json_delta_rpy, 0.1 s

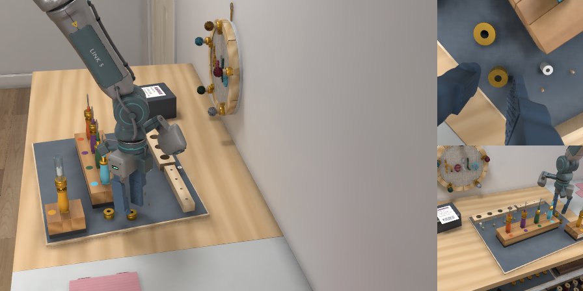R 568 63 49, 1 0 -100, 61 79 1, 34. Base. Camera 625 -1000 822, 11 86 -51, 99 -10 4

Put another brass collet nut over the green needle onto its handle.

{"arm": {"position": {"x": -0.1, "y": 0.0, "z": -4.2}}}
